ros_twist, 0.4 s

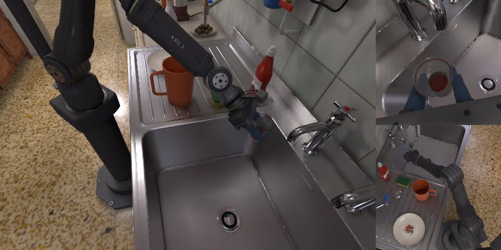R 718 200 334, 74 15 -66, 20 -98 0, 39. Camera 749 -236 802, -38 52 -77, 80 60 1

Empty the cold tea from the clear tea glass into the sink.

twist: {linear: {x: 0.097, y: -0.121, z: -0.176}, angular: {x: 0.01, y: -0.03, z: 0.00}}
gripper: {position: 0.000}
